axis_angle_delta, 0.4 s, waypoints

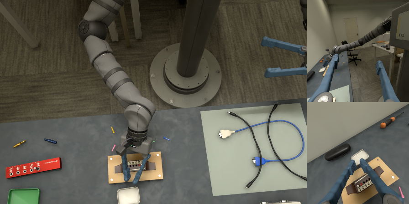R 770 -341 78, 75 -17 -64, -33 -93 -14, 14. L 442 102 295, -20 -98 -7, -93 21 -29, 124. Camera 815 -258 1001, -33 0 -95, 5 100 -1

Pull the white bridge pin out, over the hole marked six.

right position: -3.1 2.5 -0.5; rotation: 0.30 0.39 -0.87 29.8; gripper: 1.3
left position: 0.0 0.0 0.0
